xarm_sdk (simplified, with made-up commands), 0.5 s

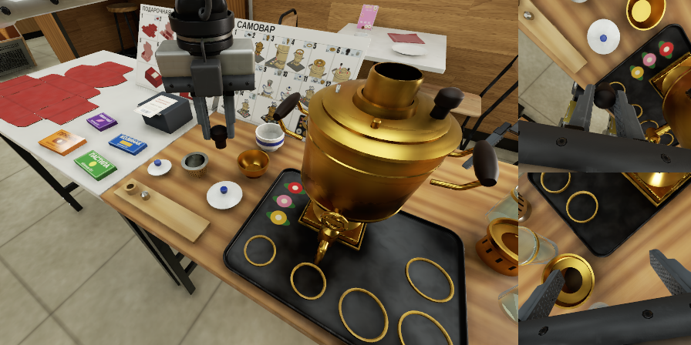R 380 -433 143, -24 44 -87, 87 49 1, 110. L 413 63 234, 0 1 -100, 9 -100 -1, 25. Base. Head 0 46. Camera 121 0 441, 69 0 -72, 0 -100 0
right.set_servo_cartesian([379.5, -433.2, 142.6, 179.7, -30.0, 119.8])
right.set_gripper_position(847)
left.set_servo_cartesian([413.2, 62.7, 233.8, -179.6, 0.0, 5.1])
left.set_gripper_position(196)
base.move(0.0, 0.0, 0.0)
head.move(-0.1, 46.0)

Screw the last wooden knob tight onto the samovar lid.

right.set_servo_cartesian([379.5, -433.3, 142.6, 179.6, -30.0, 119.8])
right.set_gripper_position(850)
left.set_servo_cartesian([432.9, -33.1, 311.2, -180.1, -0.3, 41.8])
left.set_gripper_position(111)
base.move(0.0, -0.1, 0.0)
